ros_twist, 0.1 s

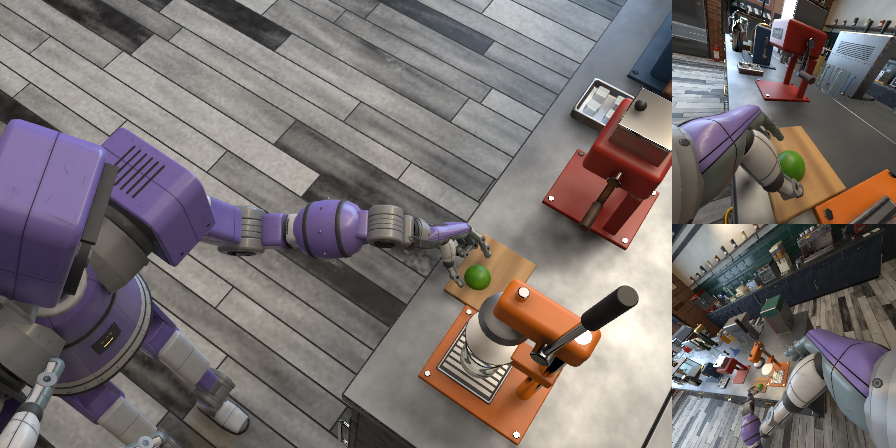R 309 -72 662, -16 84 -51, 97 3 -25, 96, tips 15 -12 123, 21 106 124, 4 106 125, -13 107 122. L 462 554 45, 74 -9 -66, -12 -99 0, 49, tips 15 -3 125, 15 -90 126, 6 -44 74, -10 -40 66. Camera 566 -51 1294, -27 37 -89, 81 59 0

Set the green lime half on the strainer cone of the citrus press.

right_twist: {linear: {x: 0.000, y: 0.000, z: 0.000}, angular: {x: 0.00, y: 0.00, z: 0.00}}
right_gripper: {position: 0.096}
right_thumb: {thumb_x: 0.000, thumb_y: 0.000, thumb_z: 0.000}
right_index: {index_x: 0.000, index_y: 0.000, index_z: 0.000}
right_middle: {middle_x: 0.000, middle_y: 0.000, middle_z: 0.000}
right_ring: {ring_x: 0.000, ring_y: 0.000, ring_z: 0.000}
left_twist: {linear: {x: 0.036, y: -0.006, z: -0.049}, angular: {x: 0.00, y: 0.00, z: 0.00}}
left_gripper: {position: 0.048}
left_thumb: {thumb_x: 0.000, thumb_y: 0.000, thumb_z: 0.000}
left_index: {index_x: 0.000, index_y: 0.000, index_z: 0.000}
left_middle: {middle_x: 0.000, middle_y: 0.000, middle_z: 0.000}
left_ring: {ring_x: 0.000, ring_y: 0.000, ring_z: 0.000}
